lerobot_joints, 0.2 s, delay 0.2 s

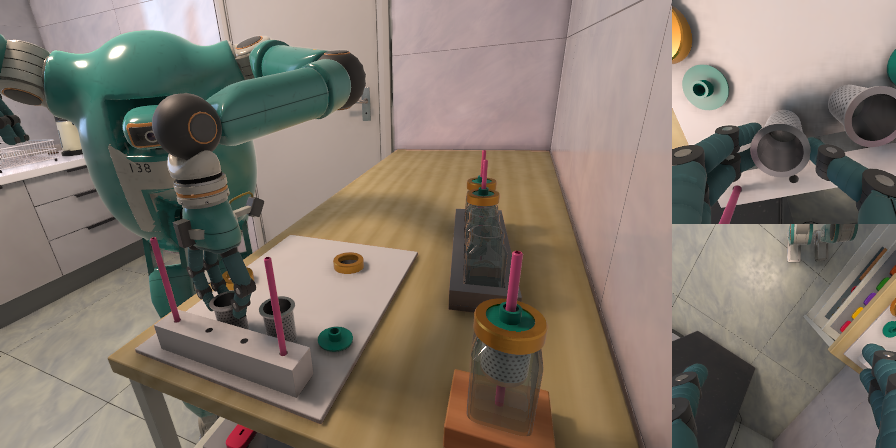R joints 133 75 -99 115 120 -84 -29, 395 -193 302, 0 0 -100, 0 100 0, 126, tips 0 -75 146, 12 74 147, -12 74 147. L joints 86 42 -72 81 -97 85 90, 535 119 63, 0 0 -100, 83 56 0, 33, tips 0 24 145, 12 -26 147, -12 -25 147. Torso joints 467. Base. Camera 981 178 337, -90 20 -38, 25 96 -8
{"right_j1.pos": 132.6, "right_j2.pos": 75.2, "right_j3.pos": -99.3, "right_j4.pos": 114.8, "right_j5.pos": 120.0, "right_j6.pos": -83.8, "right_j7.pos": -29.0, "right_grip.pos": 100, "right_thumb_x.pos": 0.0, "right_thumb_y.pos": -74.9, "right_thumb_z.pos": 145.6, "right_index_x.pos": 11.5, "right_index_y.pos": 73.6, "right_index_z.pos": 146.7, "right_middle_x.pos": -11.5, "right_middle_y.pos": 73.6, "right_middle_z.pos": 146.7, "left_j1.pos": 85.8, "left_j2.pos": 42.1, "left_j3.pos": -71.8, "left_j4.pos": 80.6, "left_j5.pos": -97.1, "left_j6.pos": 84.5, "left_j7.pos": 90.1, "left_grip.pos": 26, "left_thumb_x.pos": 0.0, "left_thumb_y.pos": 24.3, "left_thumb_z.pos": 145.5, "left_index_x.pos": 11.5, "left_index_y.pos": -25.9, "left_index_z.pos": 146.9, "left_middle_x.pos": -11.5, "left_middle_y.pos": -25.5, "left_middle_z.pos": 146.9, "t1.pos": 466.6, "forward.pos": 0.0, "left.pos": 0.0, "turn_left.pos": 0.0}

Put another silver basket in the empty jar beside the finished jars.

{"right_j1.pos": 132.6, "right_j2.pos": 75.2, "right_j3.pos": -99.3, "right_j4.pos": 114.9, "right_j5.pos": 120.0, "right_j6.pos": -83.8, "right_j7.pos": -28.9, "right_grip.pos": 100, "right_thumb_x.pos": 0.0, "right_thumb_y.pos": -74.9, "right_thumb_z.pos": 145.6, "right_index_x.pos": 11.5, "right_index_y.pos": 73.6, "right_index_z.pos": 146.8, "right_middle_x.pos": -11.5, "right_middle_y.pos": 73.6, "right_middle_z.pos": 146.8, "left_j1.pos": 86.8, "left_j2.pos": 44.9, "left_j3.pos": -70.7, "left_j4.pos": 83.8, "left_j5.pos": -95.6, "left_j6.pos": 86.3, "left_j7.pos": 90.8, "left_grip.pos": 14, "left_thumb_x.pos": 0.0, "left_thumb_y.pos": 16.0, "left_thumb_z.pos": 143.0, "left_index_x.pos": 11.5, "left_index_y.pos": -17.9, "left_index_z.pos": 144.9, "left_middle_x.pos": -11.5, "left_middle_y.pos": -17.5, "left_middle_z.pos": 144.9, "t1.pos": 466.6, "forward.pos": 0.0, "left.pos": 0.0, "turn_left.pos": 0.0}
